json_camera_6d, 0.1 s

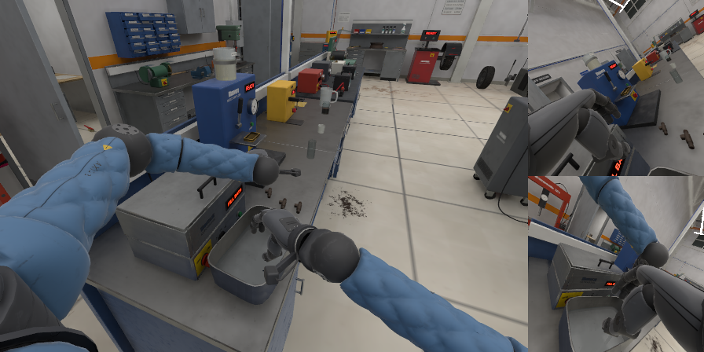R -3 148 554, -31 58 75, -30 -81 51, 47, tips 17 15 123, 26 78 125, 6 79 125, -15 78 121. L -13 -11 810, -5 49 87, 20 86 -47, 47, tips 17 -15 123, 26 -78 125, 6 -79 125, -15 -79 121. Head 36 32. Camera 692, 0 -85 -53
{"right": {"position": [-0.003, 0.148, 0.554], "rotation": [-0.902, 0.063, -0.427, -0.296, -0.811, 0.505], "gripper": 0.047, "thumb": [0.017, 0.015, 0.123], "index": [0.026, 0.078, 0.125], "middle": [0.006, 0.079, 0.125], "ring": [-0.015, 0.078, 0.121]}, "left": {"position": [-0.013, -0.011, 0.810], "rotation": [0.978, -0.151, 0.144, 0.202, 0.861, -0.467], "gripper": 0.047, "thumb": [0.017, -0.015, 0.123], "index": [0.026, -0.078, 0.125], "middle": [0.006, -0.079, 0.125], "ring": [-0.015, -0.079, 0.121]}, "head": [0.621, 0.559]}

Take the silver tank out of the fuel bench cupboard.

{"right": {"position": [-0.004, 0.165, 0.564], "rotation": [-0.902, 0.063, -0.427, -0.296, -0.811, 0.505], "gripper": 0.047, "thumb": [0.017, 0.015, 0.123], "index": [0.026, 0.078, 0.124], "middle": [0.006, 0.078, 0.125], "ring": [-0.016, 0.078, 0.121]}, "left": {"position": [-0.014, 0.007, 0.821], "rotation": [0.978, -0.150, 0.144, 0.201, 0.861, -0.467], "gripper": 0.047, "thumb": [0.017, -0.015, 0.123], "index": [0.026, -0.078, 0.124], "middle": [0.006, -0.078, 0.125], "ring": [-0.016, -0.078, 0.121]}, "head": [0.622, 0.560]}
